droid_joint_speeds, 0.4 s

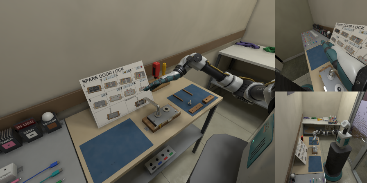R joints 16 52 116 107 -75 13, 409 -198 1022, -35 68 -65, 85 52 8, 30, tips 56 104 74, 27 144 97, 5 153 102, -17 144 98, -39 120 88. Torso joints 338. Base. Camera 175 288 1452, 52 -60 -61, -77 -64 -3

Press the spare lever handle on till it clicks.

[0.04, -0.11, 0.16, -0.12, 0.01, -1.01, 0.69, 0.000, 0.000, 0.000, 0.000, 0.000, 0.000, 0.000, 0.000, 0.000, 0.000, 0.000, 0.000, 0.000, 0.000, 0.000, 0.000, 0.000, 0.000, 0.000]
